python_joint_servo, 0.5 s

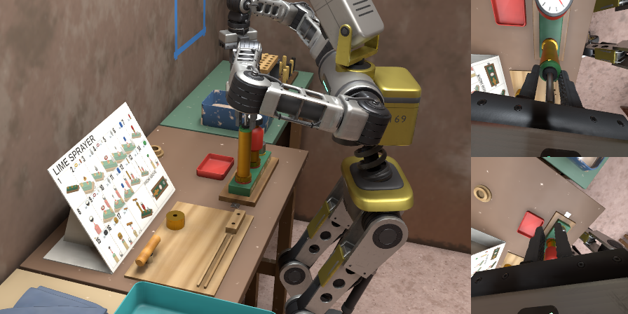R joints 119 78 -95 119 -73 108 109, 333 -335 291, 0 0 -100, -91 -42 0, 18. L joints 105 7 -90 105 105 -88 158, 318 -50 233, 0 0 -100, -87 50 0, 32. Torso joints 396. Base. Camera 444 1630 1021, -5 -88 -47, -100 4 4
right.servo_j([2.077, 1.361, -1.653, 2.077, -1.269, 1.877, 1.899])
right.gripper.move(0.018)
left.servo_j([1.834, 0.120, -1.571, 1.829, 1.831, -1.534, 2.757])
left.gripper.move(0.032)
torso.move(0.396)
base.move(0.000, 0.000, 0.000)

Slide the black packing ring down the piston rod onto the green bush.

right.servo_j([2.078, 1.361, -1.652, 2.077, -1.268, 1.878, 1.900])
left.servo_j([1.854, 0.121, -1.548, 1.822, 1.855, -1.556, 2.753])
